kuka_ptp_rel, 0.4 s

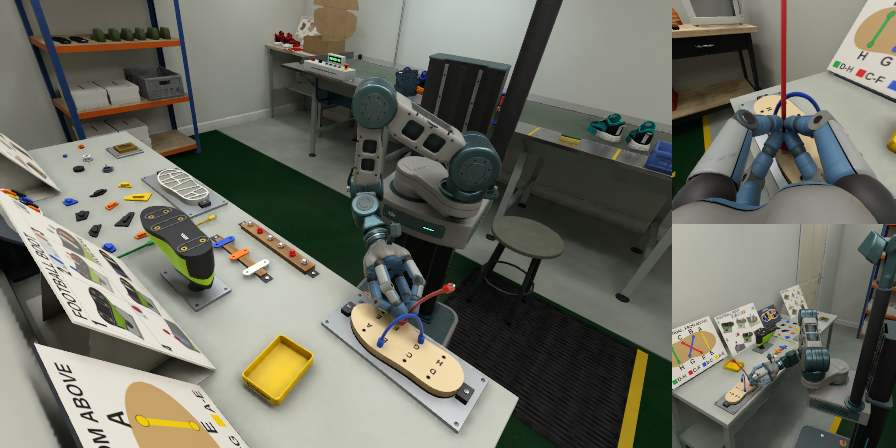R joints -58 121 57 134 -67 18 25, 480 163 75, 60 74 -30, 41 -61 -67, 8, tips 0 -15 157, 14 0 158, 0 12 156, -12 0 156. Torso joints 576. Base. Camera 982 288 609, -70 -43 -57, -56 82 7

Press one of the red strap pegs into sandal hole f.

PTP_REL {A1 0.44, A2 0.30, A3 1.80, A4 -1.04, A5 0.53, A6 0.37, A7 -1.00}
GRIP(0.0)
